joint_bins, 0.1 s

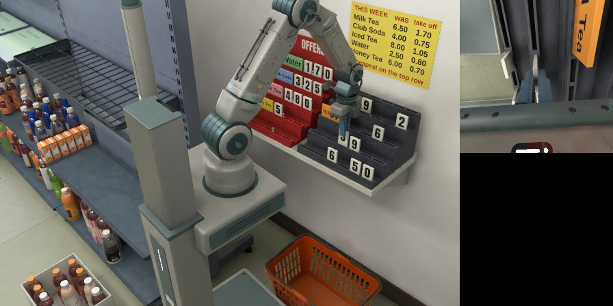R joints 7 32 4 113 -4 35 -95, 523 -32 118, 0 0 -100, 100 8 0, 5. Torso joints 576. Base. Camera -551 -884 1016, 46 67 -58, 79 -61 -7

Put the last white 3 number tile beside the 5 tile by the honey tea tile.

127 122 129 127 128 135 129 0 128 128 128 128
